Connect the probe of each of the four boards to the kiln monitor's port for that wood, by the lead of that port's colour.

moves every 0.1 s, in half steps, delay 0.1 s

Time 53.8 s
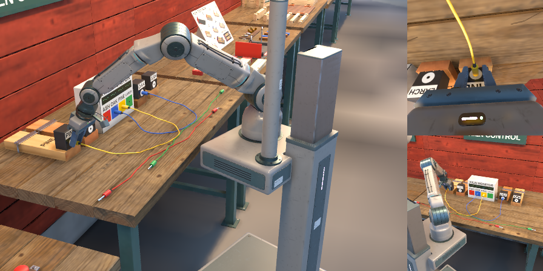C526 R380699648461591515463500407032e476599629

hold
R509482495500494500500
R518460490500488500500
R530442479500478500500
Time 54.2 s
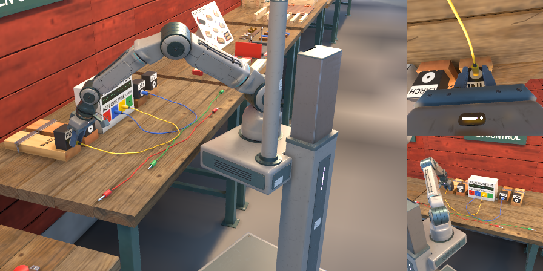C526 R380698647461591515464500407032e477598629

R538442467500470500500
R540460454500464500500
R537482446500462500500
R536500441500462500500
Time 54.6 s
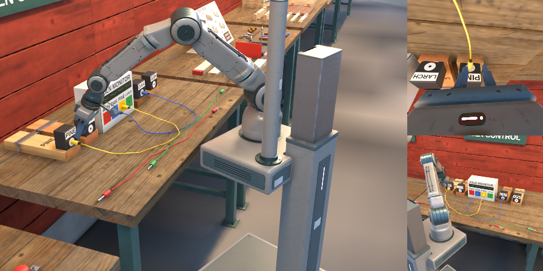C526 R387687641458591507483500401032e485587633

R534504438500462500500e516480512
R535502440499462498500e515484514
R535502440499462498500
R535504440499462498500
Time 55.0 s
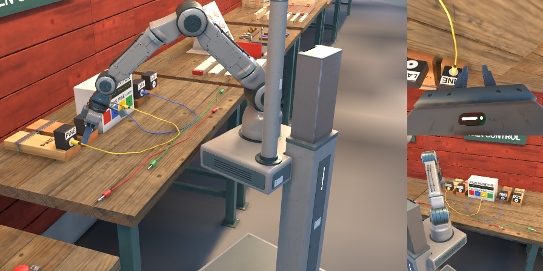C526 R394687628458591496511500401032e489582636

R537504439500460500500
R537502439500460500500
R538502440500462500500
R535502440497462500500
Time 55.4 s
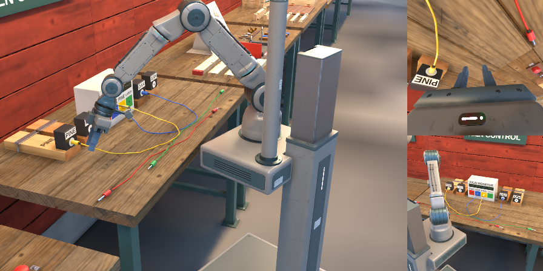C526 R401688616461591484538500407032e491580640

R537504439499462498500
R536504441499462498500
R538504440500462500500
R538508440500462500500
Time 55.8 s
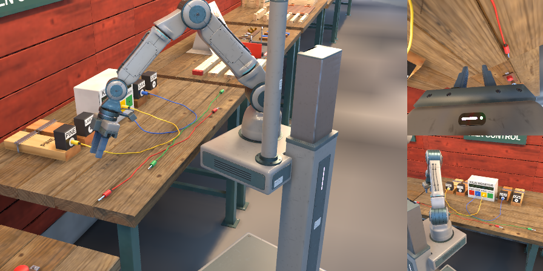C526 R409689603467591474561500421032e491580643

R539514442499462498500
R539530444499462498500
R536540450498464501500
R530542458498470501500
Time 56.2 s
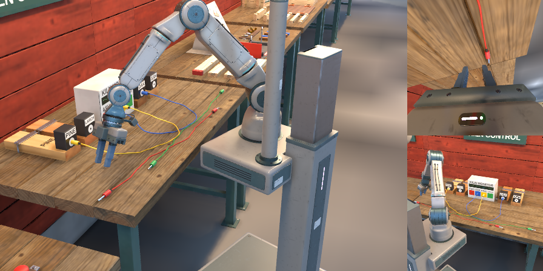C526 R416692591475591466580500440032e488582645

R522536467500478500500
R511522485
R505508493499496498500
hold
